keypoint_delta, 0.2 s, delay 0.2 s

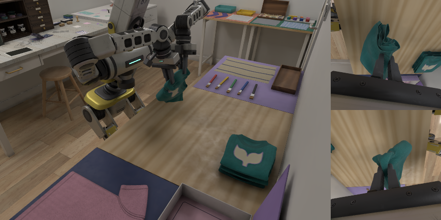R 23 458 903, 23 97 9, -85 15 51, 10. L 80 460 997, 0 94 -34, 84 -19 -51, 10. Base. Camera 660, 0 56 83, 100 -1 0

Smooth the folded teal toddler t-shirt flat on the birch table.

R504526496493502505500499501 L504526498494501504501499500 B500500500
